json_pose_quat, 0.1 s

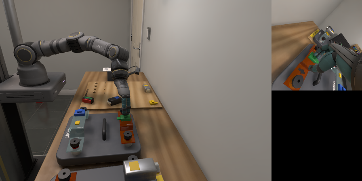R 528 -375 108, 1 -3 -100, 4 -100 3, 34, tips 13 15 104, 20 62 105, 5 62 104. Base. Camera 479 -910 424, 15 90 -40, 99 -14 5
{"arm": {"position": [0.528, -0.375, 0.108], "rotation": [0.015, 1.000, 0.018, 0.005], "gripper": 0.034, "thumb": [0.013, 0.015, 0.104], "index": [0.020, 0.062, 0.105], "middle": [0.005, 0.062, 0.104]}, "base": [0.000, 0.000, 0.000]}

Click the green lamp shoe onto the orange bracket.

{"arm": {"position": [0.527, -0.373, 0.103], "rotation": [-0.002, 1.000, 0.018, -0.001], "gripper": 0.051, "thumb": [0.013, 0.007, 0.104], "index": [0.020, 0.075, 0.106], "middle": [0.005, 0.075, 0.106]}}
